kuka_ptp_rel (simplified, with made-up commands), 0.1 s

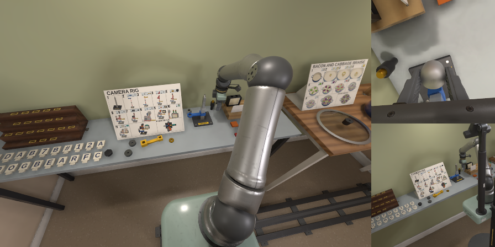R joints 30 41 20 86 -16 55 99, 604 -169 133, 1 -1 -100, -97 25 -1, 36. Torso joints 533. Base. Camera 8 136 721, 64 -11 -76, -17 -99 0

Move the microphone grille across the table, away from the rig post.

PTP_REL {A1 1.04, A2 -2.29, A3 0.86, A4 4.30, A5 0.11, A6 -1.84, A7 -2.63}
GRIP(26.5)
